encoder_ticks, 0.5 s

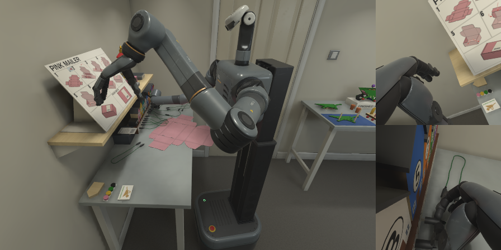R joints 20 32 17 49 -8 -62 107, 516 -698 23, 41 -4 -91, -41 -90 -15, 0, tips 17 33 108, 25 54 109, 6 45 63, -14 43 57. L joints 62 72 -22 117 74 -101 50, 556 241 523, 0 0 -100, -100 0 0, 96, tips 17 13 122, 29 -106 123, 6 -107 125, -18 -107 121. Torso joints 735. Base. Camera 427 817 743, -13 -85 -51, -99 15 0
2275,2413,2245,2600,1954,1347,3270,0,17,33,108,25,54,109,6,45,63,-14,43,57,2754,2864,1802,3378,2892,899,2615,96,17,13,122,29,-106,123,6,-107,125,-18,-107,121,735,0,0,2048

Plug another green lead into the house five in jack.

2278,2406,2239,2599,1937,1361,3297,0,20,51,98,24,37,96,6,45,64,-13,43,57,2755,2863,1800,3376,2891,900,2613,96,17,13,122,29,-106,123,6,-107,125,-18,-107,121,735,0,0,2048
